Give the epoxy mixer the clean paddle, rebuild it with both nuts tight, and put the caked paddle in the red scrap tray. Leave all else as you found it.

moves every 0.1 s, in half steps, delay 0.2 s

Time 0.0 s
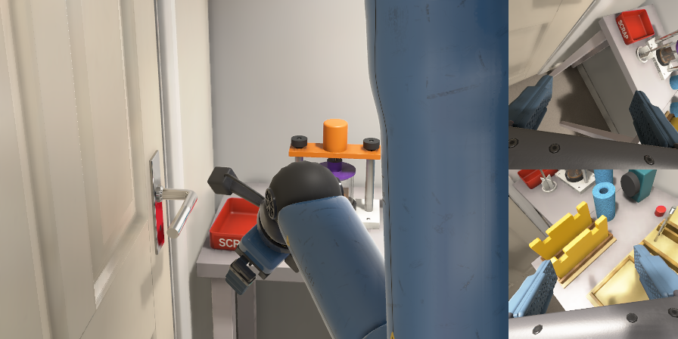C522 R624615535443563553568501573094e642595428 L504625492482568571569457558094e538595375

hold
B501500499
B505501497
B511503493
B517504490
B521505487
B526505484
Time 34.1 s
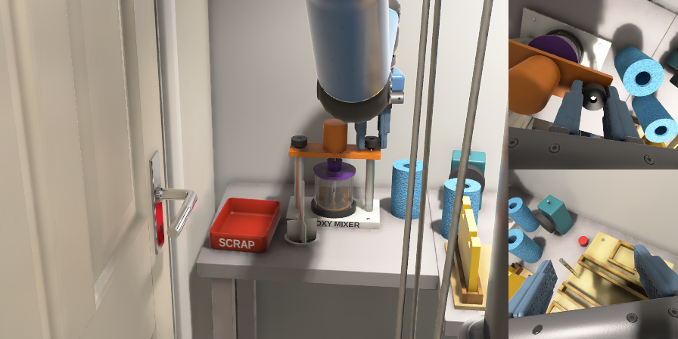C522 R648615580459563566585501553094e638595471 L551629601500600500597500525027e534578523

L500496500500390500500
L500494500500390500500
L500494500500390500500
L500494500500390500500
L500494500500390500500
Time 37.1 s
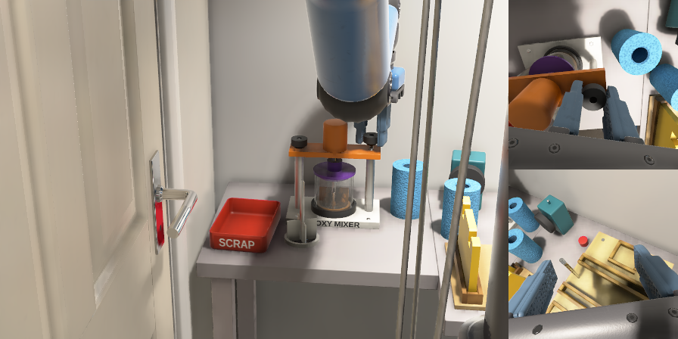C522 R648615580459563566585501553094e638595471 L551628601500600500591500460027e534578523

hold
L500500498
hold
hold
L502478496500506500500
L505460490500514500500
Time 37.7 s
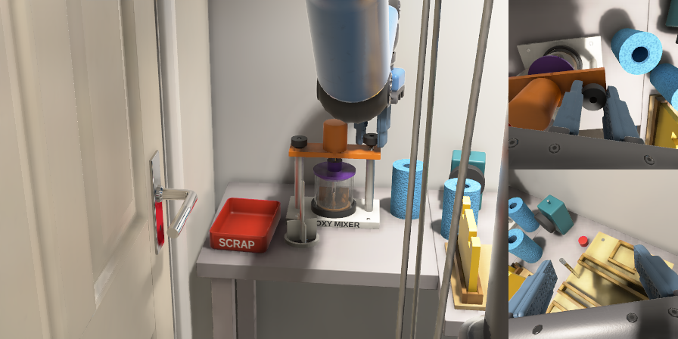C522 R648615580459563566585501553094e638595471 L551628600500600500591500459027e534578523

L515472467500526500500
L527498440500536500500
L536526421498546500500
L540548417498552500500
L534570425500554500500
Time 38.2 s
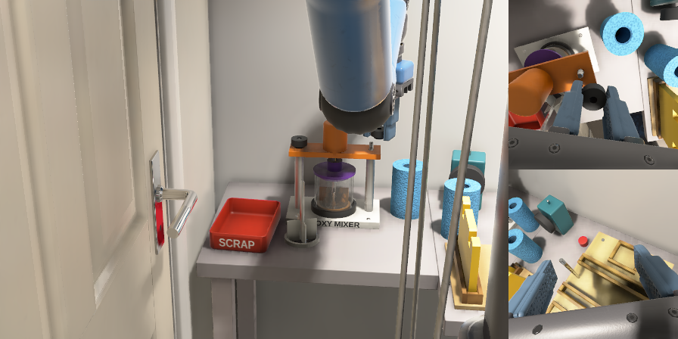C522 R648615580459563566585501553094e638595471 L555624591500600501579500439027e535584514

L529588439500556500500
L519598460500556500500
L510604477500552500500
L505596492500538498500
L502582498500524498500
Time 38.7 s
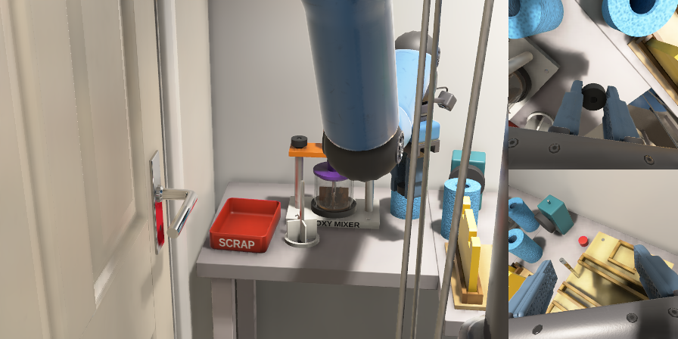C522 R648615580459563566585501553094e638595471 L563646575500600500538500407027e535590500

L500554500502512500500
L500530500
L500514498
hold
hold
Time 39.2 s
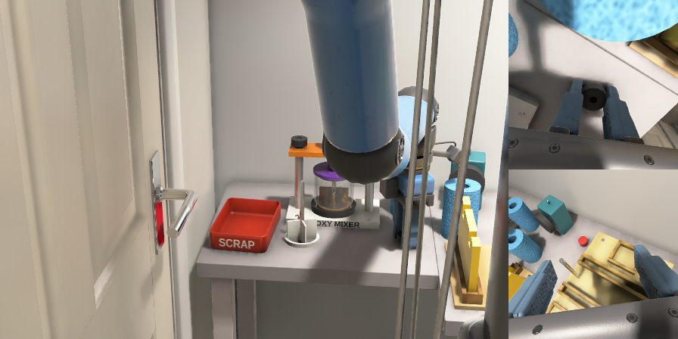C522 R648615580459563566585501553094e638595471 L564663574500600500522500402027e535590501

hold
L500504498498500500514
hold
hold
hold
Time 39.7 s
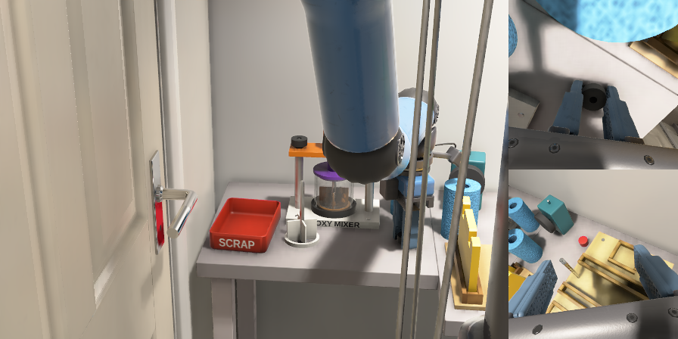C522 R648615580459563566585501553094e638595471 L564663574500600500522500402027e535590501

L500500500
hold
L500496500
L500476500500506500500
L498454502500516500500
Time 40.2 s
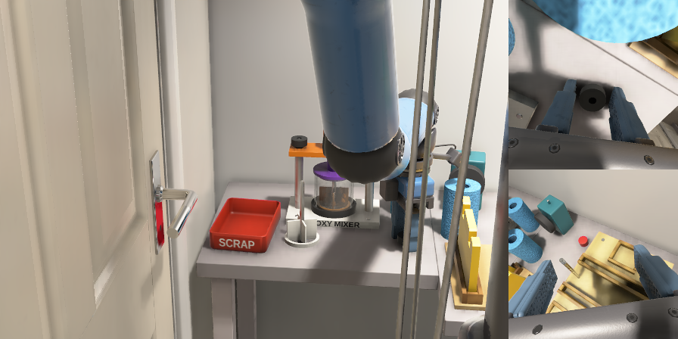C522 R648615580459563566585501553094e638595471 L564663574500600500522500402041e535590501

L494436504500546500500
L487428507500574500500
L477426514500588500500
L468430523500590500500
L460434529500592500500
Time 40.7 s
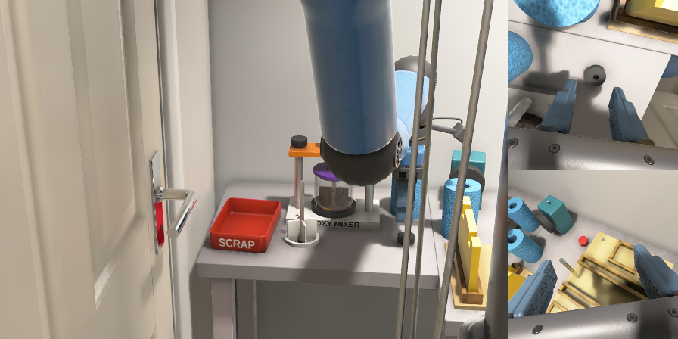C522 R648615580459563566585501553094e638595471 L561646576500600500472501404041e534590500

L454436532498592502500
L454434532500592502500
L454436530500592500500
L452436530500592500500
L452436532502592502500
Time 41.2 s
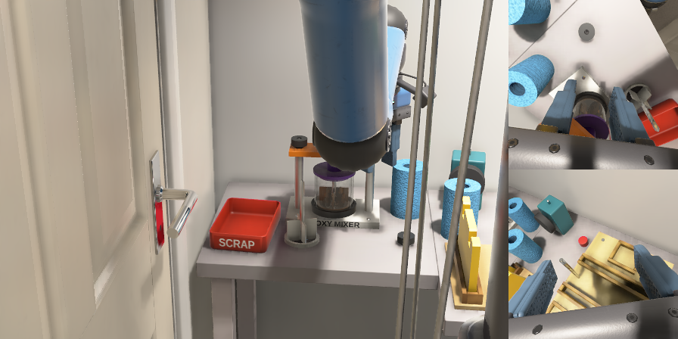C522 R648615580459563566585501553094e638595471 L549628584501600500408501460041e532587508

L455436534508592503500
L455436536518592505500
L455436536523592506500
L455434536523592510500
L455434536521590516500
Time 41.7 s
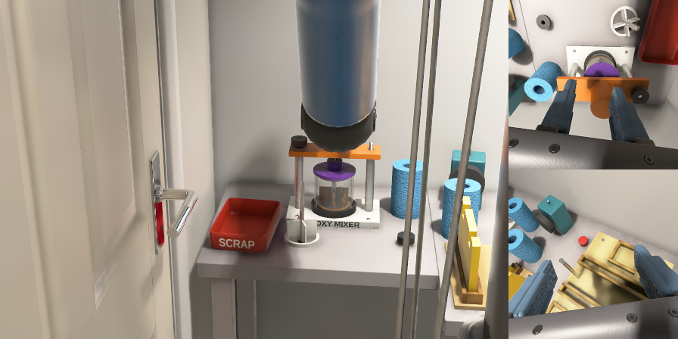C522 R648615580459563566585501553094e638595471 L536610594501599512411496545041e527584514

L455440536518590521500
L459450533514590523500
L462462529508588523500
L468482521500588524500
L475504514492588523500
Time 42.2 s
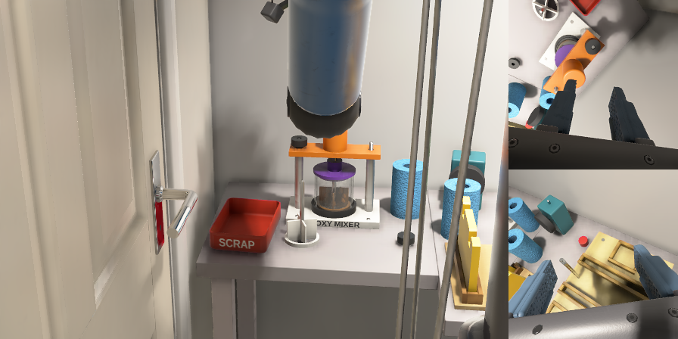C522 R648615580459563566585501553094e638595471 L524595603500597526478475594041e523580520

L483528507483590519500
L488546501477592516500
L494564496473592512500
L498578494473590508500
L500582496482590505500
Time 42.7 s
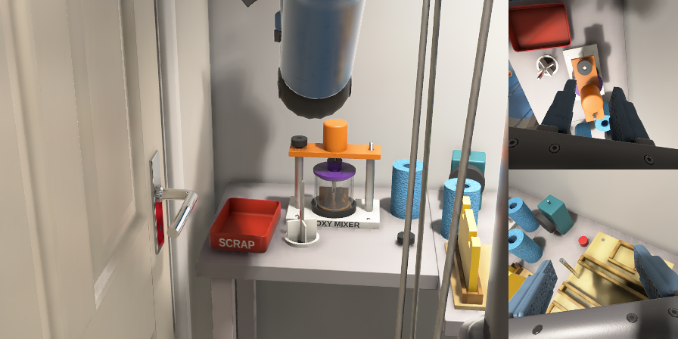C522 R648615580459563566585501553094e638595471 L519605605501600508561493579041e521576526

L502578498494586502500
L502568498500562500500
L500554498502536500500
L500544498502518500500
L500538500
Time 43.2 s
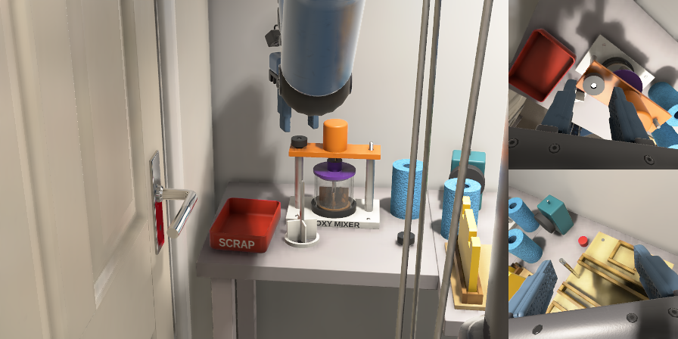C522 R648615580459563566585501553094e638595471 L519625604500600500597500526041e521577525

L500524500
hold
hold
hold
hold
hold
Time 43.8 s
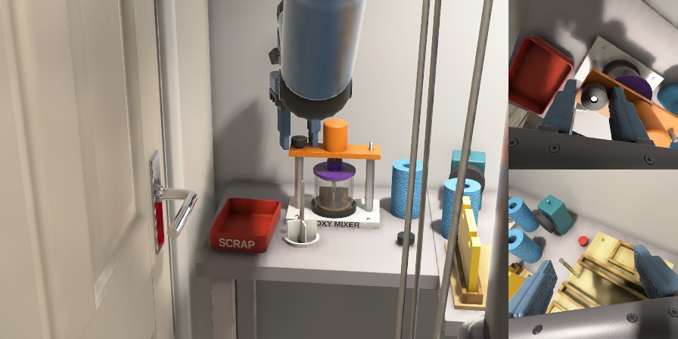C522 R648615580459563566585501553094e638595471 L519630604500600500597500523041e521577524

hold
L500498502
hold
hold
hold
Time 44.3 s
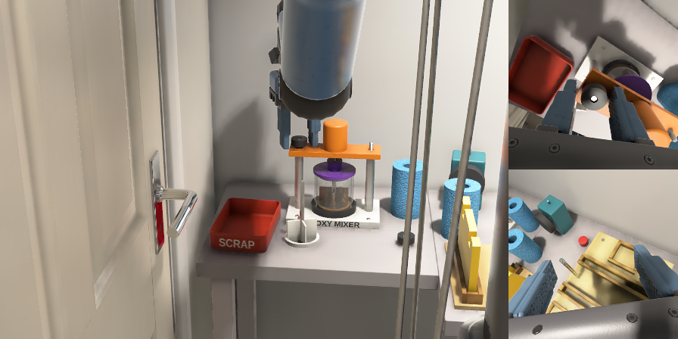C522 R648615580459563566585501553094e638595471 L520630604500600500597500523041e521577525

L500500500500500500460
hold
hold
hold
hold
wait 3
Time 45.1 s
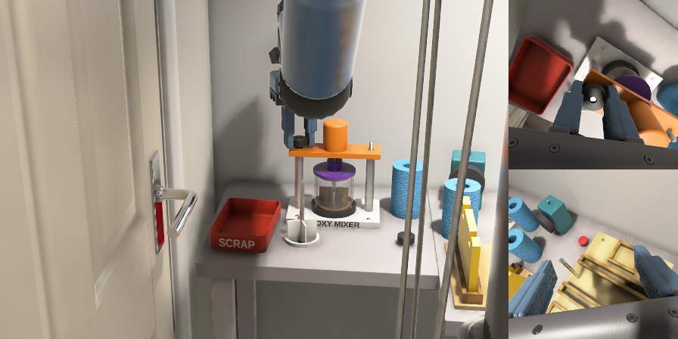C522 R648615580459563566585501553094e638595471 L520630605500600500597500523027e521577525

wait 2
L498498498500452500500
L498498498500406500500
L498498498500392500500
L498498498500392500500
L500498498500390500500
L500498500500390500500
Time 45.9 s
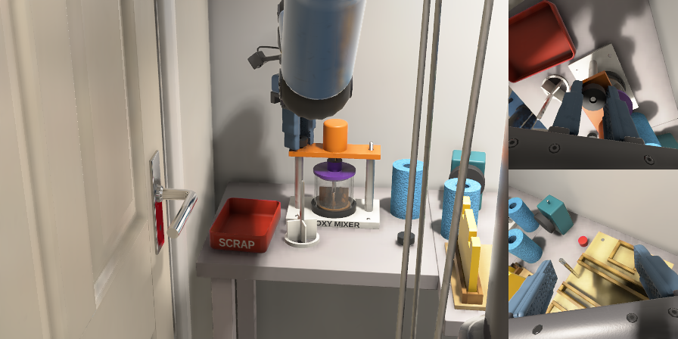C522 R649615580459563566585501552094e638595471 L520630605500600500554500584027e521577525

L500498500500392500500
L498498500500390500500
L498498500500390500500
L498498500500390500500
L498498500500390500500
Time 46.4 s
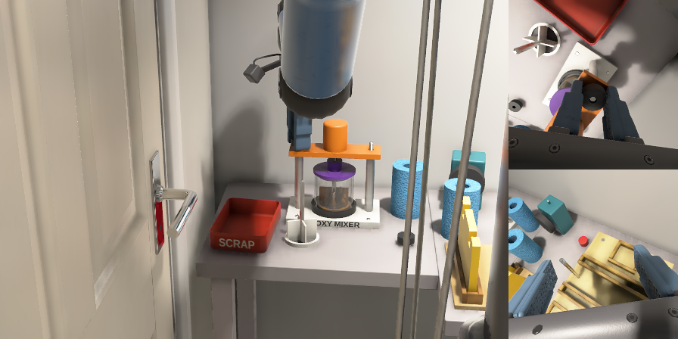C522 R648615580459563566585501553094e638595471 L520630604500600500454500589027e521577525

L498498500500390500500
L498498500500390500500
L498498500502398500500
L498498500502438500500
L498498500500478500500
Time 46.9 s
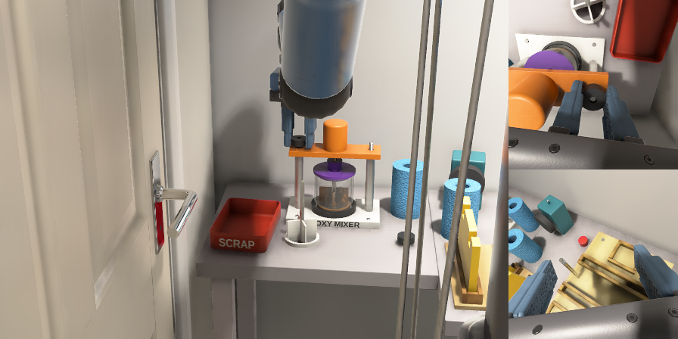C522 R649615580459563566585501553094e638595471 L520630604500600500400500507027e521577525

hold
hold
L498498500500454500500
L498498500500408500500
L498498500500392500500
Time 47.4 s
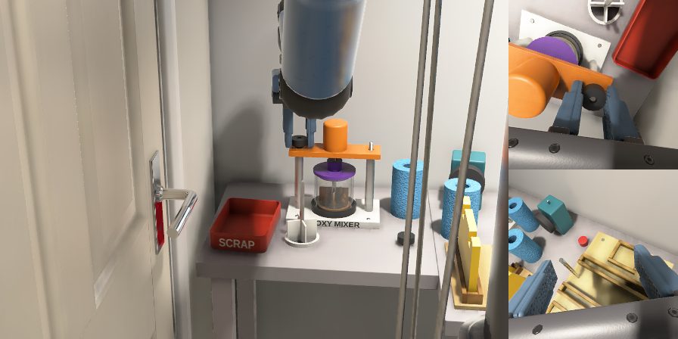C522 R649615580459563566585501553094e638595471 L520630604500600500401500483027e521577525

L498498500500390500500
L498498500500390500500
L498498500500390500500
L498498500500390500500
L498498500502390500500
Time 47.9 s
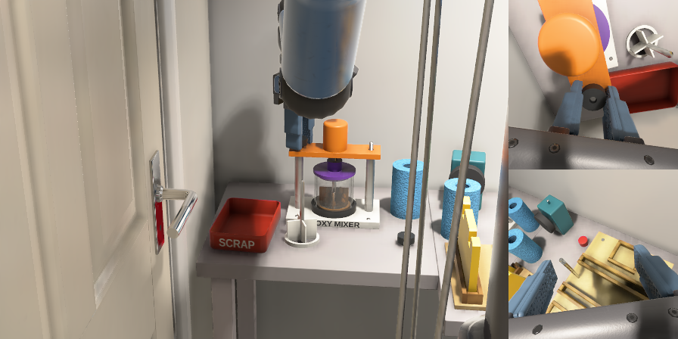C522 R649615580459563566585501553094e638595471 L520630604500600500465500406027e521577525

L498498500500390500500
L498498500500390500500
L498498500500390500500
L498498498500392500500
L498498498500390500500
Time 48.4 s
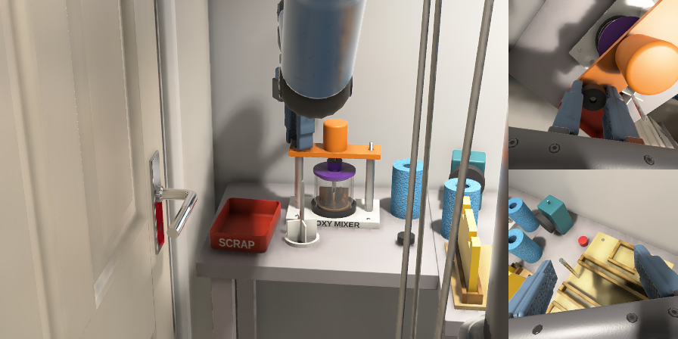C522 R648615580459563566585501553094e638595471 L520630605500600500563500423027e521577525

L498498498500398500500
L498498498500438500500
L498498498500478500500
hold
hold
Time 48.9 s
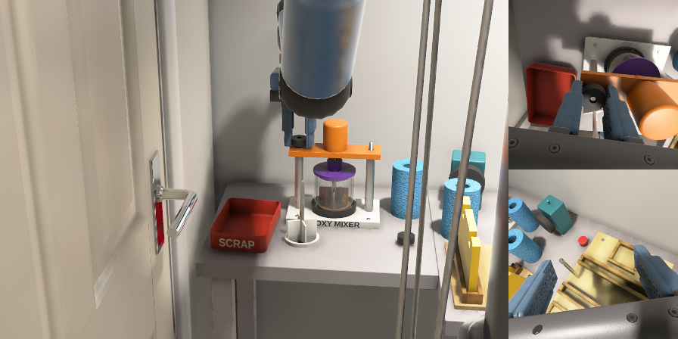C522 R649615580459563566585501553094e638595471 L520630605500600500598500482027e521577525

L498498498500500500511
hold
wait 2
L498498498500502500500
hold
L500500500500508500500
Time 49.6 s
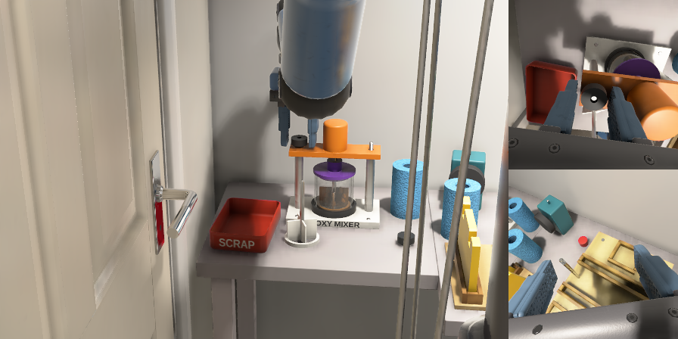C522 R648615580459563566585501553094e638595471 L519629604500600500598500482038e521577525

L502500500500546500500
L502500500500588500500
L500500500500606500500
L500500500500610500500
L500500498500610500500
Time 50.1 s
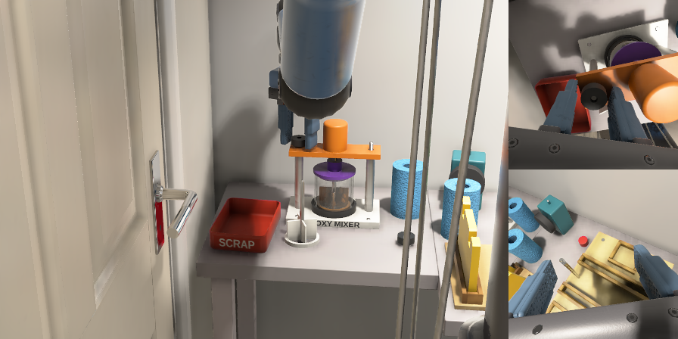C522 R648615580459563566585501553094e638595471 L519630605500600500574500433038e521577525

L500500498500610500500
L500498500500610500500
L500498500500610500500
L500500500500608500500
L500500500500608500500
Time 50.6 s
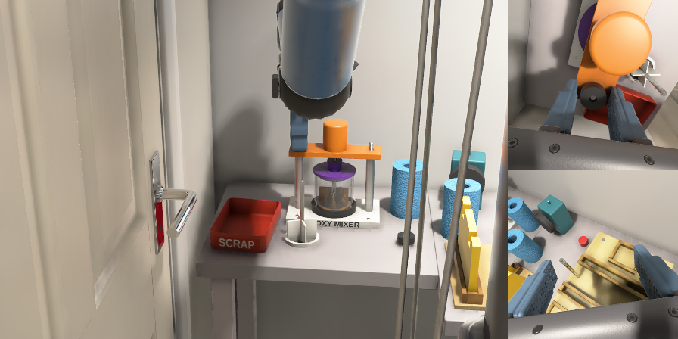C522 R648615580459563566585501553094e638595471 L519629604500600500478500402038e521577525

L500500500500610500500
L500498500500610500500
L500498498500610500500
L500500498500610500500
L500500500500610500500
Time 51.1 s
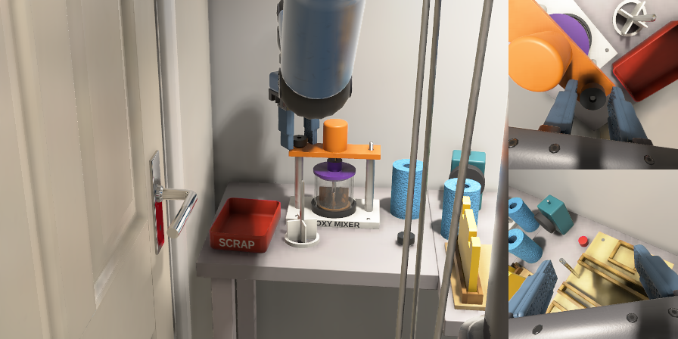C522 R648615580459563566585501553094e638595471 L519629604500600500405500470038e521577525

L500500500500608500500
L500500500500608500500
L500500498500610500500
L500498500500610500500
L500498500500610500500
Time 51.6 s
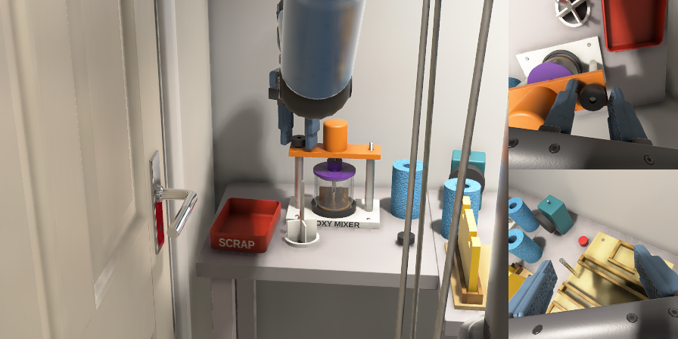C522 R648615580459563566585501553094e638595471 L520630604500600500426500567038e521577525

L500498500500610500500
L500500498500608500500
L500500500500608500500
L500500500502610500500
L500500500502610500500
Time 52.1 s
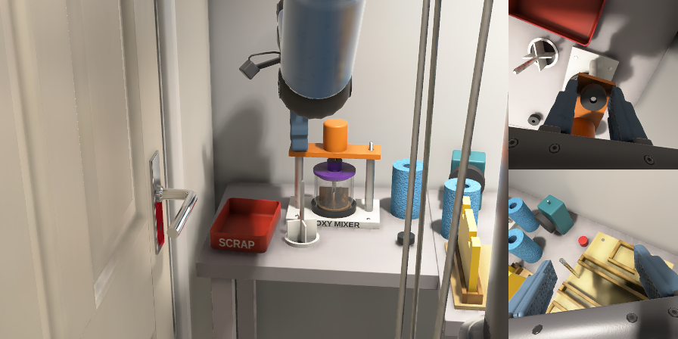C522 R648615580459563566585501553094e638595471 L519630604500600500521500598038e521577525

L500500498500610500500
L500498500500610500500
L500498500500602500500
L500500500500562500500
L500500498500522500500
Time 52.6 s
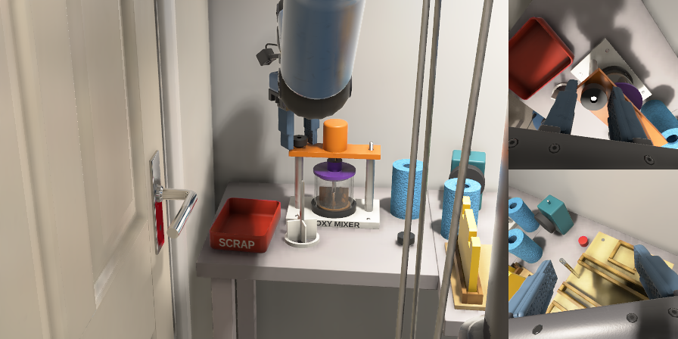C522 R648615580459563566585501553094e638595471 L520630604500600500595500533038e521577525

hold
hold
L500500500500498500462
hold
hold
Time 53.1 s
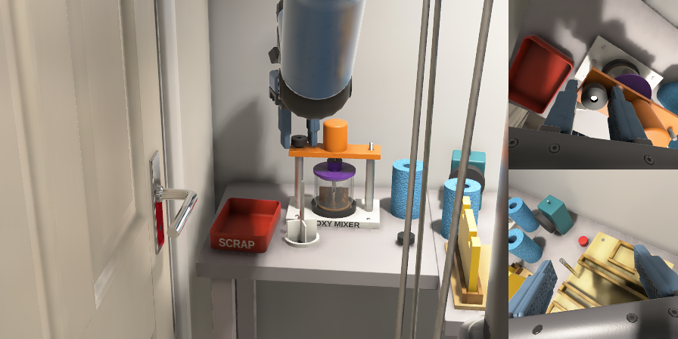C522 R648615580459563566585501553094e638595471 L520630604500600500597500523038e521577525

hold
hold
hold
hold
hold
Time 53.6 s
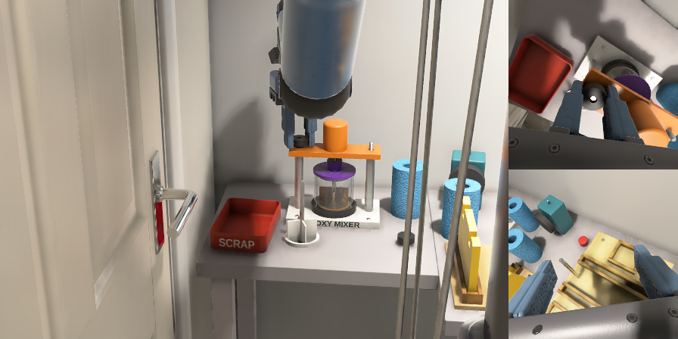C522 R648615580459563566585501553094e638595471 L520630604500600500597500524027e521577525

L500498500500454500500
L500498500500408500500
L500498500500392500500
L500498500500390500500
L500496498500390500500
L498496498500390500500
